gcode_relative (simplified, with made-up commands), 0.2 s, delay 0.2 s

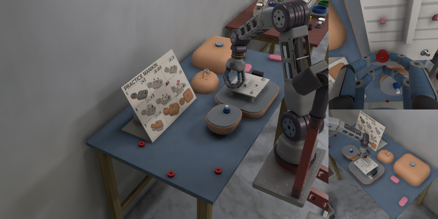R 712 -224 121, 1 19 -98, -100 5 0, 28, tips 19 -23 146, 18 21 146, -18 7 142, -18 -8 142. Base. Camera 129 1196 1108, 47 -65 -60, -83 -55 -5

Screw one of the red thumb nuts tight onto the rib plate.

G91 G1 X-4.9 Y-4.8 Z0.1 A-0.1 B0.0 C24.9 S39.7
M100 (thumb) 0.0 1.1 1.1
M100 (middle) 0.0 4.6 1.9
M100 (ring) 0.0 -4.2 1.9
